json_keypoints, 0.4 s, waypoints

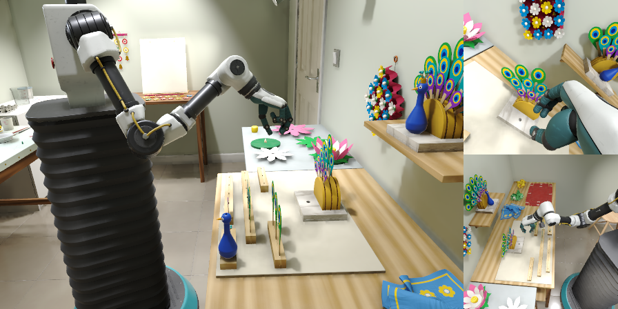R 482 -387 1039, 9 -6 -99, 92 -37 10, 20, tips 14 29 124, 23 65 125, 7 65 126, -10 40 66, -21 39 60. Base. Camera -22 -1238 1332, 36 86 -35, 92 -40 -4
{"arm": {"points": [471.3, -380.1, 1158.1, 463.2, -380.0, 1036.6, 500.6, -394.9, 1040.9], "thumb": [14.5, 29.1, 124.3], "index": [23.4, 64.6, 125.2], "middle": [6.6, 64.6, 125.6], "ring": [-9.9, 40.5, 65.8], "little": [-21.0, 38.9, 59.7]}, "base": [0.0, 0.0, 0.000]}

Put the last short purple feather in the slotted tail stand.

{"arm": {"points": [471.3, -380.0, 1158.1, 463.4, -379.9, 1036.7, 500.7, -394.7, 1041.0], "thumb": [14.5, 29.1, 124.5], "middle": [6.7, 64.5, 125.6], "ring": [-9.9, 40.5, 65.9], "little": [-20.7, 38.9, 59.8]}, "base": [-35.6, -68.6, 0.075]}
